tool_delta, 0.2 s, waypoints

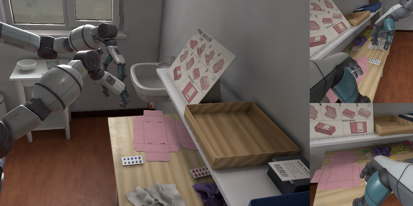R -136 646 1100, -5 89 46, 92 21 -32, 65, tips 21 16 153, 30 101 154, 6 101 154. L -185 648 1311, -25 95 -19, -85 -13 51, 70, tips 21 -13 153, 30 -103 155, 6 -103 154. Base. Camera 1746, 4 51 86, 100 -8 0

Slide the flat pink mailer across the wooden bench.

R491505521500500500501t500499500i500500500m500500500 L492497522500500500501t500500500i500500500m500499500 B500500500
